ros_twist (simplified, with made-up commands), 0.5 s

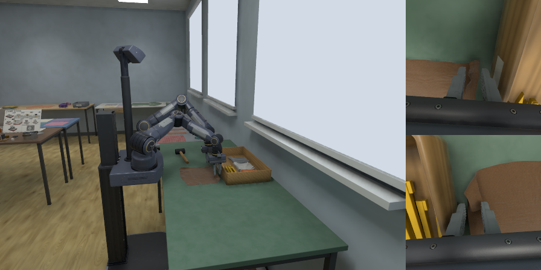R 523 -137 48, 3 0 -100, -100 -1 -3, 24. L 521 90 48, 3 0 -100, 100 1 3, 24. Base. Camera 144 -1588 688, 19 95 -25, 98 -19 0

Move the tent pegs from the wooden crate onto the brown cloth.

right_twist: {linear: {x: -0.003, y: 0.001, z: 0.029}, angular: {x: 0.00, y: 0.00, z: 0.00}}
right_gripper: {position: 0.024}
left_twist: {linear: {x: 0.000, y: -0.001, z: 0.028}, angular: {x: 0.00, y: 0.00, z: 0.00}}
left_gripper: {position: 0.024}
cmd_vel: {linear: {x: 0.000, y: 0.000}, angular: {z: 0.000}}
